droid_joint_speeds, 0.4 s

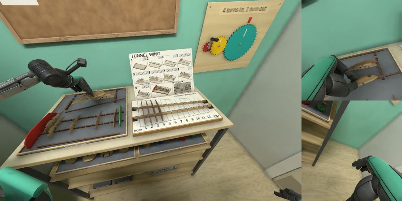R joints 83 111 -124 123 -164 17 -117, 301 -432 711, 0 0 -100, 100 0 0, 96, tips 15 -12 123, 21 106 124, 4 106 125, -13 107 122, -28 104 102. L joints 127 99 -111 120 56 -68 75, 490 454 991, 26 -15 -95, -72 -69 -9, 0, tips 15 -41 124, 16 -56 125, 7 -45 65, -10 -42 58, -22 -41 53. Torso joints 218. Base. Head 15 30. Camera 155 24 1279, 74 23 -63, 26 -96 -4

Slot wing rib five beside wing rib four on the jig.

[0.00, 0.00, 0.00, 0.00, 0.00, 0.00, 0.00, 0.00, 0.000, 0.000, 0.000, 0.000, 0.000, 0.000, 0.000, 0.000, 0.000, 0.000, 0.000, 0.000, 0.000, 0.000, 0.000, 0.09, -0.13, -0.13, 0.04, 0.34, 0.33, -0.49, 1.00, 0.000, 0.000, 0.000, 0.000, 0.000, 0.000, 0.000, 0.000, 0.000, 0.000, 0.000, 0.000, 0.000, 0.000, 0.000, 0.001, 0.000, 0.000, 0.000, 0.00, 0.00]
